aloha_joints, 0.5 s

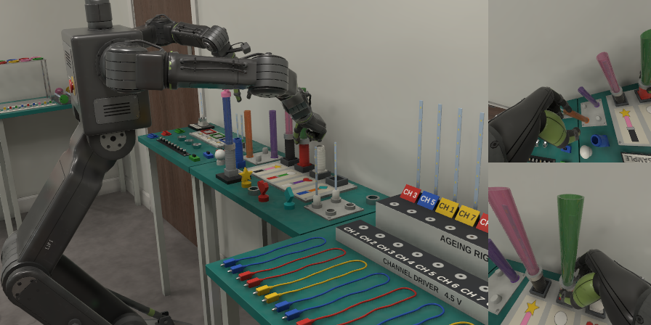R joints 84 19 -110 74 63 -23 83, 607 33 861, -6 54 -84, 100 10 -1, 18, tips 15 24 125, 15 71 126, 7 43 74, -10 41 66, -22 39 60. L joints 96 46 -96 119 57 -96 103, 478 199 986, 0 0 -100, -86 -51 0, 20, tips 15 -22 124, 15 -72 125, 7 -44 74, -10 -40 66, -21 -39 60. Torso joints 415. Base. Camera -184 -1518 1352, 34 89 -31, 93 -37 -6
[1.680, 0.799, -1.667, 2.084, 0.999, -1.673, 1.797, 0.21, 0.015, -0.022, 0.124, 0.015, -0.072, 0.125, 0.007, -0.044, 0.074, -0.010, -0.040, 0.066, -0.021, -0.039, 0.060, 1.465, 0.334, -1.927, 1.286, 1.098, -0.394, 1.440, 0.19, 0.015, 0.024, 0.125, 0.015, 0.071, 0.126, 0.007, 0.043, 0.074, -0.010, 0.041, 0.066, -0.022, 0.039, 0.060, 0.415, 0.000, 0.000, 0.000]

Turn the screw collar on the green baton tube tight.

[1.680, 0.800, -1.668, 2.084, 0.998, -1.672, 1.796, 0.21, 0.015, -0.022, 0.124, 0.016, -0.071, 0.125, 0.007, -0.044, 0.074, -0.010, -0.041, 0.066, -0.021, -0.039, 0.060, 1.312, 0.231, -1.717, 1.427, 0.481, -1.131, 2.313, 0.02, 0.016, 0.039, 0.121, 0.017, 0.057, 0.121, 0.007, 0.043, 0.069, -0.010, 0.041, 0.061, -0.021, 0.039, 0.056, 0.415, 0.000, 0.000, 0.000]
